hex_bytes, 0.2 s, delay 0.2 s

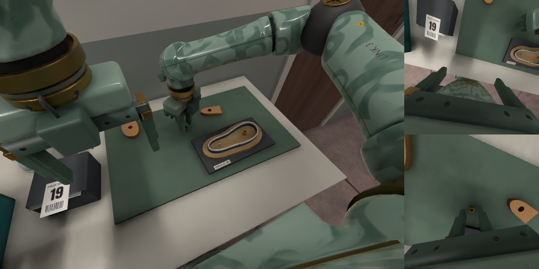R -53 414 365, 0 100 0, 55 0 83, 26. L -128 211 125, 0 100 0, 90 0 44, 110. Camera 453, 0 79 62, 100 0 0

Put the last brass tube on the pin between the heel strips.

806806832800800800C30800800800800800800000
